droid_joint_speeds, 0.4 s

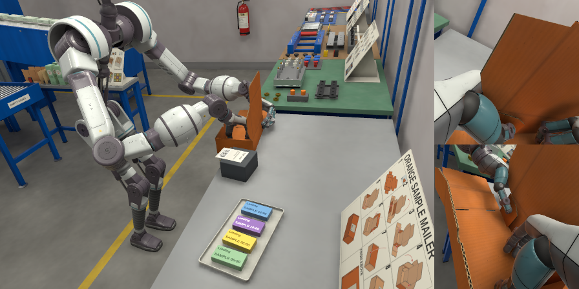R joints 54 33 -44 104 46 -67 0, 686 -56 823, 0 0 -100, 70 72 0, 57, tips 21 19 153, 30 96 155, 6 96 154. L joints 40 30 -25 92 74 -40 32, 756 80 851, 1 -89 -46, -100 -3 4, 4, tips 22 -41 151, 31 -65 153, 7 -67 153. Torso joints 491. Base. Camera 1089 -1250 1565, -34 79 -51, 93 34 -10

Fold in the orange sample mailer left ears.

[0.00, 0.00, 0.00, 0.00, 0.00, 0.00, 0.00, 0.65, 0.000, 0.002, 0.000, 0.000, 0.000, 0.000, 0.000, 0.000, 0.000, -0.01, 0.03, 0.02, 0.00, 0.03, -0.02, -0.01, 0.95, 0.000, 0.032, 0.008, 0.005, -0.034, 0.015, -0.001, -0.020, 0.008, 0.000, 0.000, 0.000, 0.000]
